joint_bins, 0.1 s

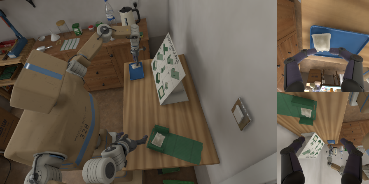R joints 94 44 -63 132 -70 10 19, 334 -89 209, 16 63 -76, -97 24 0, 103, tips 0 -60 146, 0 59 147. L joints 118 58 -147 61 -75 30 -167, 332 601 44, -14 -3 -99, 26 -96 0, 32, tips 0 25 130, 0 -24 131. Torso joints 479. Base. Camera 464 -380 922, -11 61 -79, 99 -3 -16

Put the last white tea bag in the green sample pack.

128 128 128 128 128 128 128 208 128 128 128 128 128 128 122 128 130 127 133 128 131 64 128 128 128 128 128 128 128 128 128 128
